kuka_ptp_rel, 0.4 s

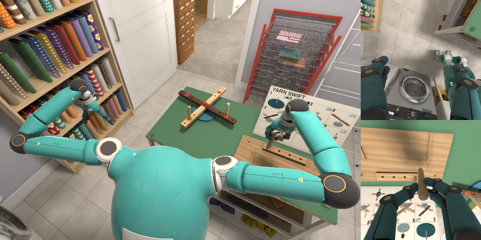R joints 87 138 -55 122 -58 78 116, 336 -460 208, 16 2 -99, 22 97 6, 5, tips 0 -12 145, 12 13 147, -12 7 146. L joints 123 129 -75 127 -64 102 -61, 301 428 210, 0 0 -100, 0 -100 0, 126, tips 0 75 145, 12 -74 147, -12 -74 147. Torso joints 383. Base. Camera -258 -166 955, 64 17 -75, 19 -98 -5

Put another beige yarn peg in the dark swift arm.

R: PTP_REL {A1 0.04, A2 0.09, A3 -0.03, A4 0.05, A5 0.03, A6 -0.02, A7 -0.04}
R: GRIP(0.0)
L: PTP_REL {A1 0.02, A2 0.07, A3 0.02, A4 0.05, A5 0.02, A6 0.02, A7 -0.01}
SET_base({forward 16.8, left 46.8, turn_left 1.66})
